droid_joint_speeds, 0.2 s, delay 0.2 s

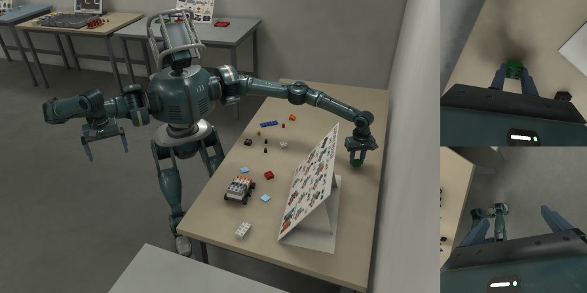R joints 139 69 -109 104 -66 112 -143, 370 -361 306, 0 0 -100, 0 -100 0, 110. L joints 86 54 -103 28 103 -80 -45, 505 621 32, 1 1 -100, -31 -95 -1, 30. Torso joints 305. Base. Camera 1444 -289 996, -78 25 -58, 35 93 -7

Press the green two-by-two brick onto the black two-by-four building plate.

[0.00, 0.00, 0.00, 0.00, 0.00, 0.00, 0.00, 0.00, 0.49, 0.01, 0.07, 0.01, -0.27, -0.48, 0.02, 1.00, 0.000, 0.000, 0.000, 0.00]
